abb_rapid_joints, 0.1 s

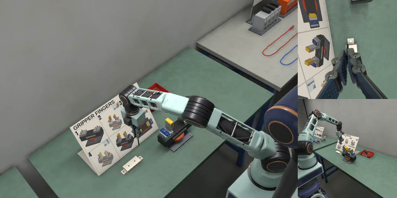R joints -42 50 -35 73 27 66 87, 587 219 191, 0 -3 -100, -99 -16 1, 4. Torso joints 427. Base. Camera -176 749 1426, 53 -43 -73, -68 -73 -6
MoveAbsJ [-42.1,50.0,-34.7,73.5,26.8,65.5,86.9], vmax, fine, tool0;
g_MoveTo 3.9;
Set_torso [426.6];
Set_base [0.0,0.0,0.0];

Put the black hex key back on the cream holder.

MoveAbsJ [-44.3,53.1,-33.0,72.8,27.6,62.7,88.4], vmax, fine, tool0;
g_MoveTo 0.0;
